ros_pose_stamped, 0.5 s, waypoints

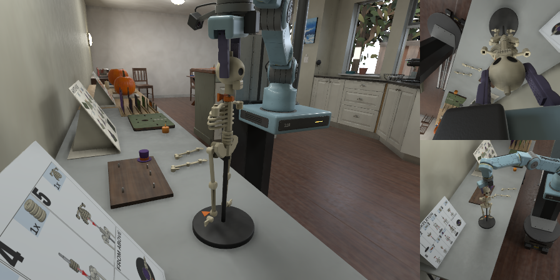R 505 -501 356, -8 9 -99, 67 -73 -12, 50. Camera 931 -744 363, -86 40 -31, 41 91 2
pose: {position: {x: 0.5047, y: -0.5005, z: 0.3563}, orientation: {x: -0.930, y: -0.362, z: 0.022, w: 0.059}}
gripper: {position: 0.0496}

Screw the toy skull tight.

pose: {position: {x: 0.5084, y: -0.4979, z: 0.3563}, orientation: {x: -0.957, y: -0.282, z: 0.017, w: 0.060}}
gripper: {position: 0.0393}
